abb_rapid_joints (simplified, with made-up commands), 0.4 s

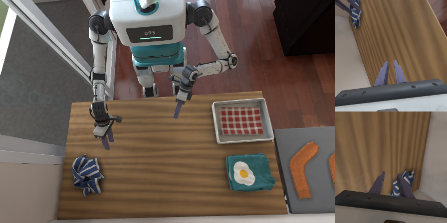R joints 29 20 -15 102 13 -96 -62, 587 -288 906, 52 -11 -85, 83 -19 53, 44. L joints 23 34 -40 133 28 -86 -52, 447 93 925, 56 -31 -77, -74 24 -63, 20. Torso joints 396. Base. Camera 735 101 1899, -30 -5 -95, 4 100 -7
T_ROB_R: MoveAbsJ [28.8,20.5,-14.8,102.2,12.9,-95.9,-61.7], v10, fine, tool0;
T_ROB_R: g_MoveTo 44.0;
T_ROB_L: MoveAbsJ [23.4,33.9,-39.9,133.2,27.7,-86.2,-52.4], v10, fine, tool0;
T_ROB_L: g_MoveTo 20.4;
Set_torso [396.4];
Set_base [0.0,0.0,0.0];

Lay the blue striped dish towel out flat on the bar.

T_ROB_R: MoveAbsJ [37.5,21.6,-12.7,85.6,15.5,-90.4,-66.6], v200, fine, tool0;
T_ROB_R: g_MoveTo 50.0;
T_ROB_L: MoveAbsJ [23.5,33.8,-39.8,133.2,27.8,-86.2,-52.4], v10, fine, tool0;
Set_base [0.1,0.0,0.0];
